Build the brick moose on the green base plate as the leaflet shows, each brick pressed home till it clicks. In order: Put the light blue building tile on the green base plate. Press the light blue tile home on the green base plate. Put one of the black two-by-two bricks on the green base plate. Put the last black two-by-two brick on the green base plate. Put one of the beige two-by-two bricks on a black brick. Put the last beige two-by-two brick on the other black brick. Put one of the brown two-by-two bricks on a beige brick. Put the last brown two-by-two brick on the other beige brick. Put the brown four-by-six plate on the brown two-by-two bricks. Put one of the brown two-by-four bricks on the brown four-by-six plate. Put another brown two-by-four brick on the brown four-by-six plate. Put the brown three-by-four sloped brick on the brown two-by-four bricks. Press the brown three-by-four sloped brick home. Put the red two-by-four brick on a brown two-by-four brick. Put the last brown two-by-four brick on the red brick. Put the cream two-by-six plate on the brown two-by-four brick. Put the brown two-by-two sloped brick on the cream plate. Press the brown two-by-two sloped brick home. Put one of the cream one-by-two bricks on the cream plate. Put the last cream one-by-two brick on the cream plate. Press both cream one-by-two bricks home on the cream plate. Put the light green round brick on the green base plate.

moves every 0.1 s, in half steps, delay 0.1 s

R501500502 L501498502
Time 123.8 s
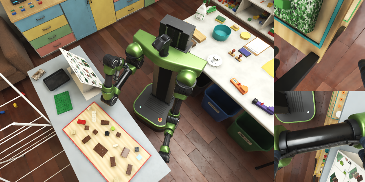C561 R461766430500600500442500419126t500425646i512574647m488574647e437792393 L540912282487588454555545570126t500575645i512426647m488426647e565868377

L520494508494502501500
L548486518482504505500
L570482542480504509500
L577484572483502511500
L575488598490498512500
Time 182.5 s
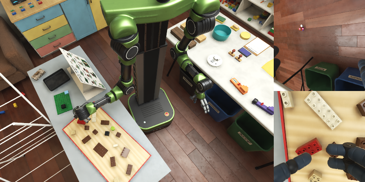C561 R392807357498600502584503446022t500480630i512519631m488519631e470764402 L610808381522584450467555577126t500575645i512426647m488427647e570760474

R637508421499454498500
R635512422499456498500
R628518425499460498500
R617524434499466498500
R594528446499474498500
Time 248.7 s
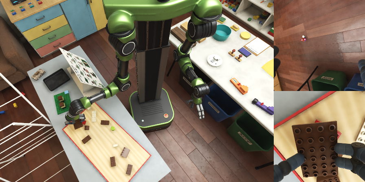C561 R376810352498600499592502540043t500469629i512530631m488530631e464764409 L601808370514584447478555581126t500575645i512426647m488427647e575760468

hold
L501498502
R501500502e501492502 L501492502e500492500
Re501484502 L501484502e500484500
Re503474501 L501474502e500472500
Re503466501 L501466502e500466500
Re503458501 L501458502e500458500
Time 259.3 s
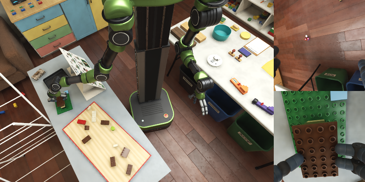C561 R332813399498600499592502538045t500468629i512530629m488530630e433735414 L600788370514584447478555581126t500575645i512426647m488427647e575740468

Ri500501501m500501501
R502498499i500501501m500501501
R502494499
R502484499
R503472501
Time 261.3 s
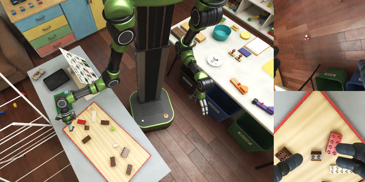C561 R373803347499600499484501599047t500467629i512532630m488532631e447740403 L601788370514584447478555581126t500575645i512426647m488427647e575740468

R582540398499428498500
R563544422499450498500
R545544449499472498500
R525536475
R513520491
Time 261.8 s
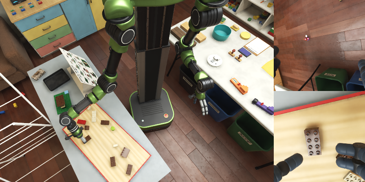C561 R390811325501600499436501576047t500467629i512532630m488532631e443736391 L601788370514584447478555581126t500575645i512426647m488427647e575740468

hold
hold
hold
R504518503t500504500i500496500m500496500
R504534503t500505500
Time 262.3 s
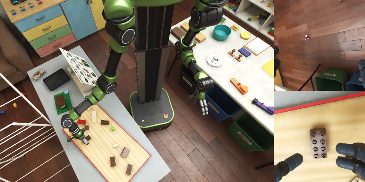C561 R392815323501600499434502575047t500467629i512532630m488532631e443735390 L601788370514584447478555581126t500575645i512426647m488427647e575740468

R505544504t500506498i500496499m500495499
R504536503t500502500i500497500m500497500
R504526503t500504500i500495500m500495500
R501516502
R501508502t500504500i500496500m500495500
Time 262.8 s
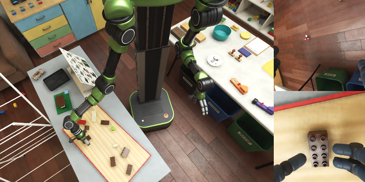C561 R393823323502600499434502575037t500473629i512526630m488526630e441734389 L601788370514584447478555581126t500575645i512426647m488427647e575740468

Rt500505498i500496499m500496499
Rt500513493i500490496m500490496
Rt500503499i500498499m500498499
Rt500497502i500501501m500502501
Rt500494505i500504503
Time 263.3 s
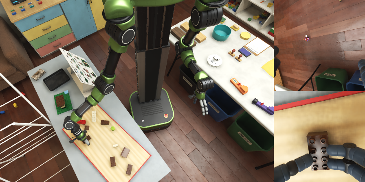C561 R393824323501600499434502575017t500484625i512518628m488517628e440734388 L601788370514584447478555581126t500575645i512426647m488427647e575740468

Rt500501503i500497502m500497502
Ri500496501m500496501
R502496504t500505500i500495500m500495500
Rt500505500i500495500m500495500
Rt500505500i500495500m500495500
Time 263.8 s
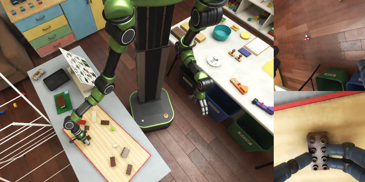C561 R393824323501600499434502575018t500482630i512517631m488517631e440734388 L601788370514584447478555581126t500575645i512426647m488427647e575740468

Rt500505500i500495500m500495500
Rt500504497i500497498m500497498
Rt500512492i500491495m500491495
Rt500519485i500486491m500486491
Rt500521484i500484490m500484490
Rt500520485i500484491m500484491
Rt500517489i500487493m500487493
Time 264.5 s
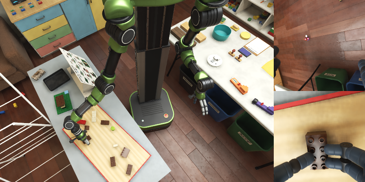C561 R393824323501600499434502575014t500484630i512515631m488515631e440734388 L601788370514584447478555581126t500575645i512426647m488427647e575740468

R501498502t500516489m500488493
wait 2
R501486502
R499472503
R491444516500494500500
R479422534500484500500
R458414558500456500500
R439418577500430500500t500518487i500486492m500486492
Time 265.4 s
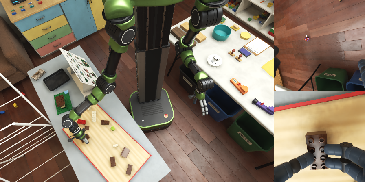C561 R391817325501600499431502573014t500484630i512515631m488515631e442735391 L601788370514584447478555581126t500575645i512426647m488427647e575740468

R423436586499412503500t500520486i500484491m500485491
R412452583499406507500t500521484i500483490m500483490
R399468570498406517500
R386478558496408527500
R386484554498406530500
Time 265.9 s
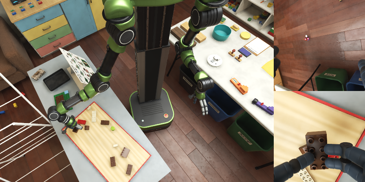C561 R375804341497600497403498523014t500484630i512515631m488515631e431730391 L601788370514584447478555581126t500575645i512426647m488427647e575740468

R398488559502406529500
R417488565509404520500
R432486572514404513500
R447484580519402506500
R461482589521402498500
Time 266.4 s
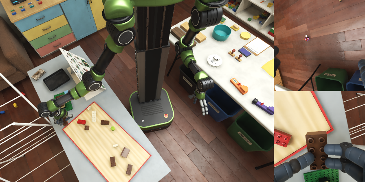C561 R355802351484598491409482463014t500484630i512515631m488515631e422724390 L601788370514584447478555581126t500575645i512426647m488427647e575740468

R477480598523404488500
R486478607525406480500
R485482608522406482500
R472486605518406486500
R455494599511404492500
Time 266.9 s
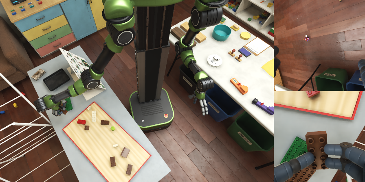C561 R348798373496600498460496408014t500484630i512515631m488515631e420724393 L601788370514584447478555581126t500575645i512426647m488427647e575740468

R441500594508404498500
R437510590504408500500
R439516582501420502500
R451524566501442502500
R466528547501466502500
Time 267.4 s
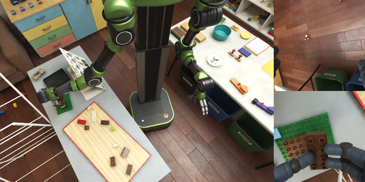C561 R336798392500600501525501403014t500484630i512515631m488515631e422727400 L601788370514584447478555581126t500575645i512426647m488427647e575740468

R480528526501484502500
R492522511
R499518503t500518487i500485492m500486492
R503512501t500516489i500487493m500488493
R501508502
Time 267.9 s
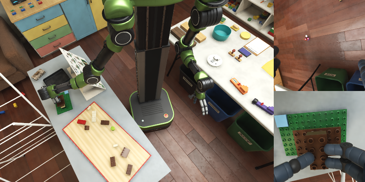C561 R332804398500600502540502408014t500484630i512515631m488515631e419726402 L601788370514584447478555581126t500575645i512426647m488427647e575740468

R501506502
hold
hold
hold
hold
R502500504
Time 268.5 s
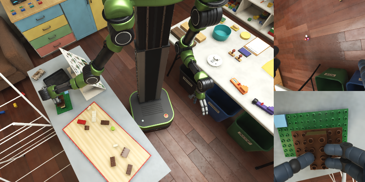C561 R331805398499600502540502408014t500484630i512515631m488515631e419725402 L601788370514584447478555581126t500575645i512426647m488427647e575740468

R502506504
R502510504
R501512502
R501514502
R501514502
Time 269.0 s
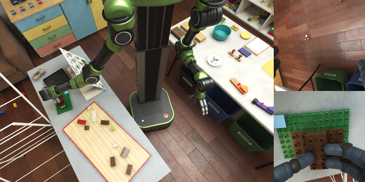C561 R331807398500600502540502408014t500484630i512515631m488515631e418725402 L601788370514584447478555581126t500575645i512426647m488427647e575740468

R504516503t500517489m500487493
R505522502t500519487i500485492m500485492
R505526502t500520486i500484491m500484491
R505532502t500521485i500483491m500483491
R505534502t500522484
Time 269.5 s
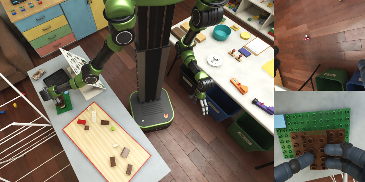C561 R331808398499600502540502408014t500483629i512515630m488515630e417724402 L601788370514584447478555581126t500575645i512426647m488427647e575740468

R505532502
R505530502
hold
hold
R505512502t500516490i500487494m500487494
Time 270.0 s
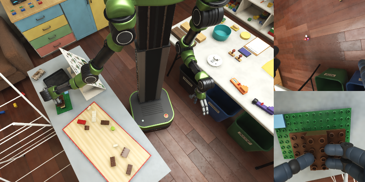C561 R331809398498600502539503408015t500484628i512516630m488516630e416723402 L602788370514584447478555581126t500575645i512426647m488427647e575740468

R503498501t500506497i500495498m500495498
R503496501t500499500i500501500m500501500
Rt500498500i500502500m500502500
R504496503t500497500i500503500m500503500
Rt500498500
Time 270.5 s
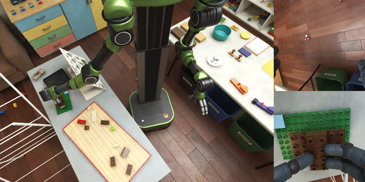C561 R331809398499600502539502408016t500483628i512516630m488516630e418725402 L600788370514584447479555581126t500575645i512426647m488427647e575740468

Ri500502500m500502500
hold
R501496502t500491501i500509500m500509500
R501492502t500486501i500514500m500514500
R501484502t500487501
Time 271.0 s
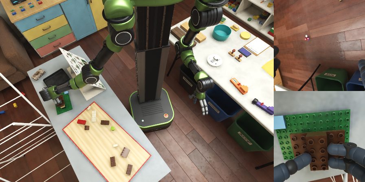C561 R331808398499600502540502408028t500477629i512522630m488522630e418725402 L601788370514584447478555581126t500575645i512426647m488427647e575740468

R503474501m500508501
R517464489501496502500i500503500
R543458466500490500500
R575460436500478500500
R601468413500464500500
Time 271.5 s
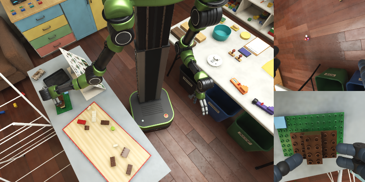C561 R335802395499600502543502410048t500467629i512532630m488532631e423728402 L601788370514584447478555581126t500575645i512426647m488427647e575740468

R618476399500450500500
R627484394500442500500
R628488391500436500500
R628494391499434498500
R628496391499432498500
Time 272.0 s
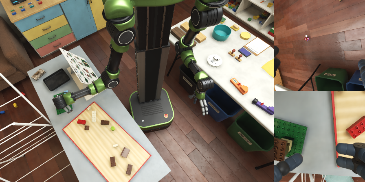C561 R359798374498600502573503432048t500467629i512532630m488532631e446739402 L601788370514584447478555581126t500575645i512426647m488427647e575740468

R628498391499432498500
R628498391497430499500
R628500391497430499500
R628502391499430498500
R628502391499430498500
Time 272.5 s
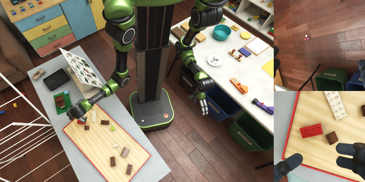C561 R386797350497600501597503475048t500467629i512532630m488532631e464744407 L601788370514584447478555581126t500575645i512426647m488427647e575740468

R628504391499428498500
R628506391497428499500
R627508390497428499500
R628508391497430499500
R628510391499430498500
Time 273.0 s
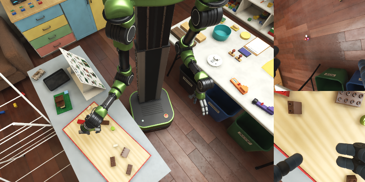C561 R413798327497600500596503527048t500467629i512532630m488532631e470744409 L601788370514584447478555581126t500575645i512426647m488427647e575740468

R626510392499430498500
R625514391499430498500
R625514391499432498500
R625518391499432498500
R627518390498434496500
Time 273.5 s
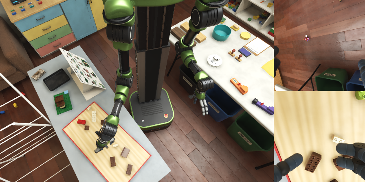C561 R436801306497600500575502567048t500467629i512532630m488532631e471744402 L601788370514584447478555581126t500575645i512426647m488427647e575740468

R625522391498436496500
R626526392498438496500
R620534398497444499500
R609538406497454499500
R587542425497468499500
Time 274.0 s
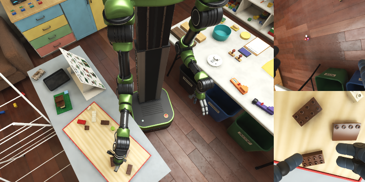C561 R465807281498600499534502594048t500467629i512532630m488532631e473740386 L601788370514584447478555581126t500575645i512426647m488427647e575740468

R560544448
R537536471499492498500
R517522489
hold
hold
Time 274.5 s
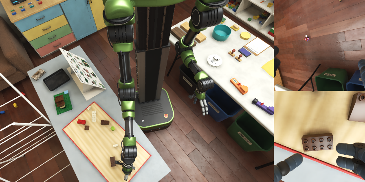C561 R476815272499600498523502597048t500467629i512532630m488532631e476734373 L601788370514584447478555581126t500575645i512426647m488427647e575740469

hold
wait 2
R500498500
R497498499
hold
hold
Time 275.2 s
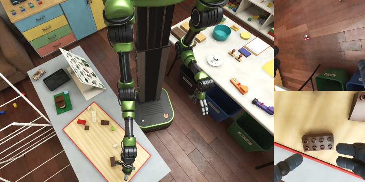C561 R475815272499600498523502597048t500467629i512532630m488532631e476734373 L601788370514584447478555581126t500575645i512426647m488427647e575740469

hold
R498518501
R497536499
R497544499
R498538501
R500526500
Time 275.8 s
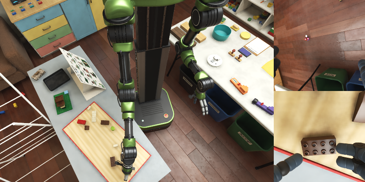C561 R475820272499600498523502597048t500467629i512532630m488532631e476732370 L601788370514584447478555581126t500575645i512426647m488427647e575740469

R499516503
hold
hold
R501498502
hold
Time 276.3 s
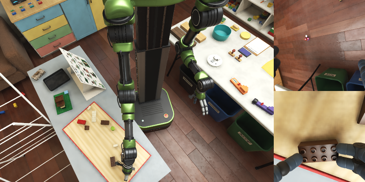C561 R475824271499600498523502597048t500467629i512532630m488532631e476731368 L601788370514584447478555581126t500575645i512426647m488427647e575740469

hold
Rt500505500i500495500m500495499
hold
R501498502t500505500i500495500
Rt500501500i500499500m500499500
R501500502500498500500t500510496i500493498m500493498
Rt500518490i500487495m500487495
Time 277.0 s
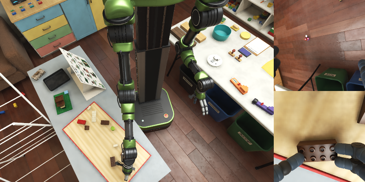C561 R475824271499600498523502597044t500469630i512530631m488530631e476731368 L601788370514584447478555581126t500575645i512426647m488427647e575740469

Rt500524485i500482492m500482492
Rt500524486
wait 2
R499488503
R496474505498502501500
R483446518497508499500
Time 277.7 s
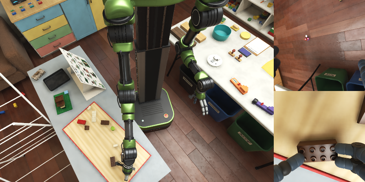C561 R475823271499600498522502597043t500470629i512530631m488530631e476731368 L601788370514584447478555581126t500575645i512426647m488427647e575740468

R464428535500518500500
R444424557500544500500
R428434570500572500500
R422450575500590500500
R420460572500598500500
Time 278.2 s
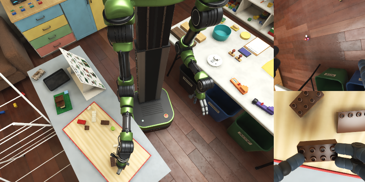C561 R467811279499600498542502591043t500470629i512530631m488530631e475738381 L601788370514584447478555581126t500575645i512426647m488427647e575740469

R425468567500600500500
R428474565501602502500
R430476564501602502500
R430478564503602501500
R432480563503600501500
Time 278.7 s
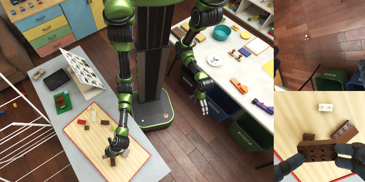C561 R450803295498600498594502533043t500470629i512530631m488530631e473740387 L601788370514584447478555581126t500575645i512426647m488427647e575740468

R432482563503600501500
R433484561501600502500
R434484560501600502500
R432486556500600500500
R428486552497600499500
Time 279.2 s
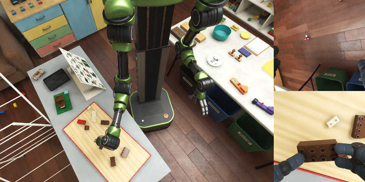C561 R436800307498600500593502462043t500470629i512530631m488530631e469739386 L601788370514584447478555581126t500575645i512426647m488427647e575740468

R417490540489598501500
R406494527481596503500
R397496514472594503500
R392496510468592503500
R395498511465592503500
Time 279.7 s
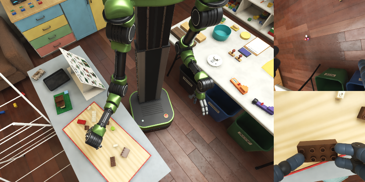C561 R417799314495599489545493411043t500470629i512530631m488530631e462738384 L601788370514584447478555581126t500575645i512426647m488427647e575740468

R397498516467592502500
R403496522468594499500
R409494528470594495500
R417494535471594493500
R422494541475594491500
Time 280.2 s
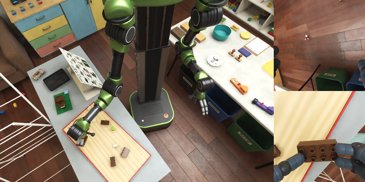C561 R396798317482595474480470407043t500470629i512530631m488530631e453737385 L601788370514584447478555581126t500575645i512426647m488427647e575740468

R428494547476596488500
R432492552478596484500
R441492559482596483500
R446492565484594479500
R452490571488594477500
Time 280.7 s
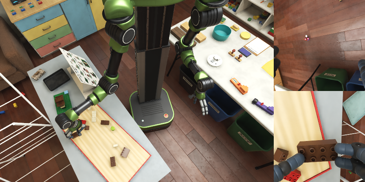C561 R382798326473593474427463443043t500470629i512530631m488530631e446736390 L601788370514584447478555581126t500575645i512426647m488427647e575740468

R457490577490594473500
R464488585493594470500
R471488590495594469500
R476486596497592468500
R482486602500592466500
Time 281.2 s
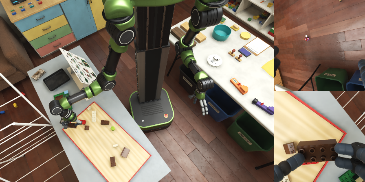C561 R373796342478596486403479507043t500470629i512530631m488530631e441736397 L601788370514584447478555581126t500575645i512426647m488427647e575740468

R489486608504592464500
R491486611505592463500t500523487i500481491
R484488601505592470500
R468490589503594480500
R454494576502596490500
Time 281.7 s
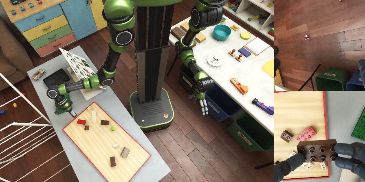C561 R369793366498600497431501573043t500469629i512530631m488530631e440738406 L601788370514584447478555581126t500575645i512426647m488427647e575740468

R445498568502598495500
R441498563501598497500
R438498562500600500500
R436498563501600502500
R434500564501598502500
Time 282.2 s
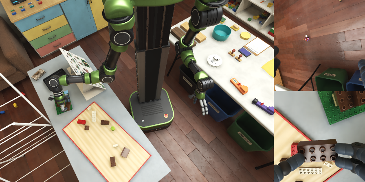C561 R357793380501600498497502600043t500469629i512530631m488530631e441738412 L601788370514584447478555581126t500575645i512426647m488427647e575740468

R433500562501598502500
R433502565501598502500
R429504567501598502500
R426504569502598504500
R426508569502590504500
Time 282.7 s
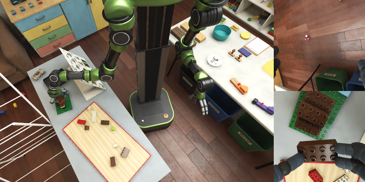C561 R344794392500600497558502581043t500469629i512530631m488530631e440738415 L601788370514584447478555581126t500575645i512426647m488427647e575740468

R429512567502578504500
R441518556501554502500
R456522541501532502500
R476522527
R489518513
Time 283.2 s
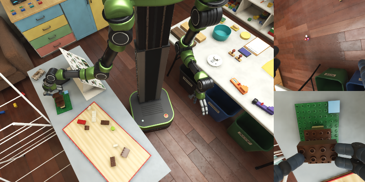C561 R330797405499600498591502542043t500469629i512530631m488530631e432735416 L601788370514584447478555581126t500575645i512426647m488427647e575740468

R497514504
R503512501
R503508501503500501500
R503506501
hold
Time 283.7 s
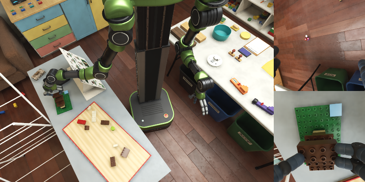C561 R328801407498600499592502540043t500469629i512530631m488530631e431734416 L601788370514584447478555581126t500575645i512426647m488427647e575740468

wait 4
R503498501
hold
R504498500
hold
R503498501
hold
hold
R500502504
R501506506
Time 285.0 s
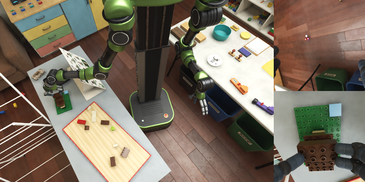C561 R328801406498600499592502540043t500469629i512530631m488530631e431734416 L601788370514584447478555581126t500575645i512426647m488427647e575740468

R501514506
R501520502
R502520499
R503518496
R503512496
